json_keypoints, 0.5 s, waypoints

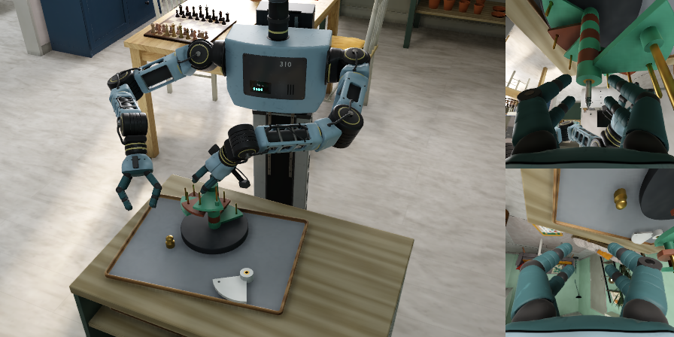R 571 -288 955, 66 25 -71, -34 94 0, 48, tips 19 -32 131, 19 33 131, -19 32 131, -19 -32 131. L 479 -123 994, -27 -53 -80, 90 -44 -1, 49, tips 18 32 131, 19 -33 131, -19 -31 131, -19 31 131. Base. Camera 1602 237 1889, -79 -16 -59, -20 98 -1
{"right": {"points": [491.2, -317.7, 1040.2, 582.6, -320.3, 955.3, 559.2, -256.3, 955.5], "thumb": [18.7, -31.7, 130.9], "index": [18.6, 32.6, 130.9], "middle": [-18.6, 31.6, 130.8], "ring": [-18.6, -32.1, 131.1]}, "left": {"points": [511.6, -59.8, 1090.4, 510.1, -138.5, 993.5, 448.2, -108.4, 994.5], "thumb": [18.3, 32.4, 130.8], "index": [18.6, -32.7, 130.9], "middle": [-18.6, -30.6, 130.6], "ring": [-18.6, 30.6, 130.6]}, "base": [0.0, 0.0, 0.000]}

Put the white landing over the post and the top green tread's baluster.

{"right": {"points": [491.8, -312.2, 1045.1, 583.3, -316.0, 960.5, 560.6, -252.1, 960.2], "index": [18.6, 32.7, 130.8], "middle": [-18.6, 32.0, 130.9], "ring": [-18.6, -31.6, 130.8]}, "left": {"points": [511.2, -46.8, 1148.7, 514.3, -125.2, 1051.6, 451.0, -99.2, 1052.8], "thumb": [18.9, 32.7, 131.0], "index": [18.6, -32.4, 130.8], "middle": [-18.6, -31.6, 130.8], "ring": [-18.6, 31.6, 130.8]}}
